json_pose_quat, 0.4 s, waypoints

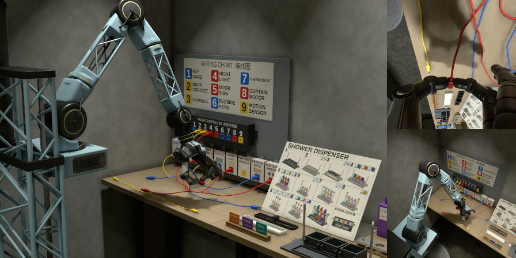R 542 -238 101, 11 -34 -93, 99 -2 12, 8, tips 0 -18 157, 30 97 175, 0 13 159, -30 94 176. Base. Camera -884 -1632 700, 69 70 -18, 71 -70 0
{"arm": {"position": [0.542, -0.238, 0.101], "rotation": [0.161, 0.709, 0.682, -0.081], "gripper": 0.008, "thumb": [0.000, -0.018, 0.157], "index": [0.030, 0.097, 0.175], "middle": [0.000, 0.013, 0.159], "ring": [-0.030, 0.094, 0.176]}, "base": [0.000, 0.000, 0.000]}

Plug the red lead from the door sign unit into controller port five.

{"arm": {"position": [0.553, -0.195, 0.156], "rotation": [0.135, 0.613, 0.778, -0.007], "gripper": 0.000, "thumb": [0.000, -0.002, 0.148], "index": [0.030, 0.094, 0.176], "middle": [0.000, -0.012, 0.142]}}
